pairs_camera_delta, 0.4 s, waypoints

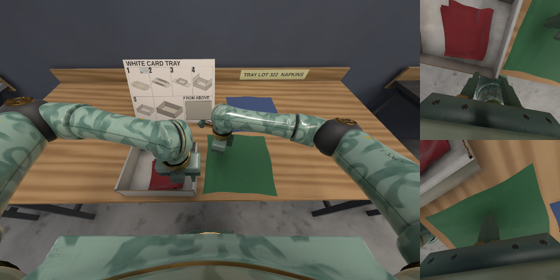R 41 50 608, -1 59 81, 26 -78 57, 0. L -81 121 449, -1 59 81, 100 0 1, 46. Base. Head 0 54. Camera 570, 0 -58 -81

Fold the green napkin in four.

R: position x=+19 y=-18 z=+12 rotation rx=-0.1 ry=+9.8 rz=+13.5 grip=+17 | L: position x=+52 y=+6 z=+5 rotation rx=+0.1 ry=+0.3 rz=-0.1 | base forward=+0 left=+0 turn_left=+0.0
